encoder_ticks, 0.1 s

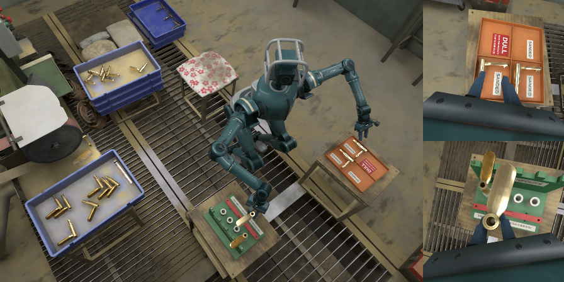R joints 113 63 -121 91 -103 78 88, 517 -464 712, 20 -33 -92, -86 -52 0, 27. L joints 89 90 -111 101 -104 36 16, 456 499 607, 54 -2 -84, -3 -100 0, 37. Torso joints 127. Base. Camera 720 -884 2259, -40 26 -88, 51 86 2
3331,2769,676,3084,873,2935,3044,27,3064,3076,780,3198,870,2461,2229,37,127,0,0,2048

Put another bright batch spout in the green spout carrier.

3324,2822,660,3074,798,2869,2975,0,3028,3029,750,3108,886,2412,2260,37,128,0,0,2048
